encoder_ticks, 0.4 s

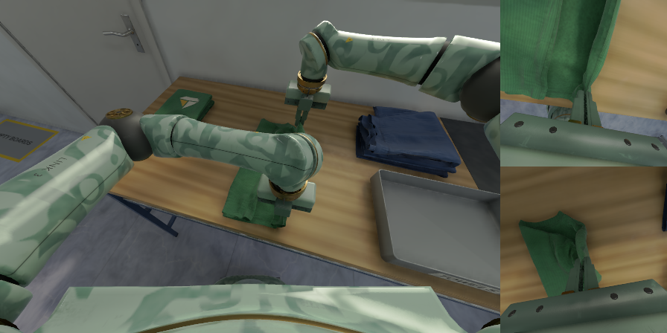R joints 105 26 -101 76 -117 101 35, 589 -160 107, 4 -4 -100, -28 -96 3, 5. L joints 85 1 -90 110 111 -108 -53, 314 -83 54, -3 -9 -100, -27 -96 10, 2. Torso joints 285. Base. Head 0 55. Camera 160 0 469, 57 0 -82, 0 -100 0
3244,2339,901,2914,713,3192,2448,5,3021,2060,1020,3298,3309,824,1444,2,285,0,0,2048,2048,2674

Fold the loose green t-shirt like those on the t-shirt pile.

3239,2235,886,2819,704,3206,2450,3,2984,2125,1047,3342,3282,831,1410,0,286,0,0,2048,2048,2674
